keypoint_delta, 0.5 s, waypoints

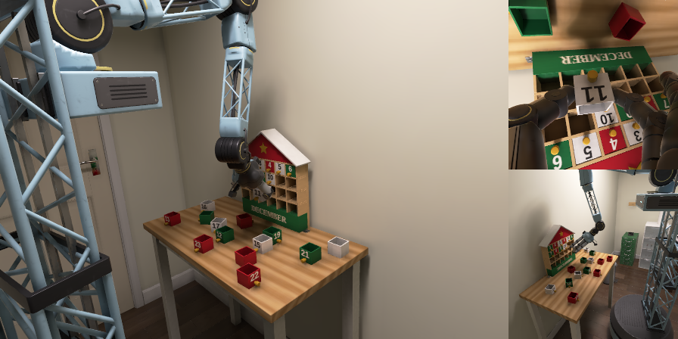R -9 378 1131, 26 72 64, -74 -28 62, 46, tips 0 -36 176, 30 97 175, 0 33 178, -30 104 172. Camera 562, -2 25 97, 100 7 0

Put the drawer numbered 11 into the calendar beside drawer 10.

R550481514483488524498497498t500513497i500498501m500481495r500492504
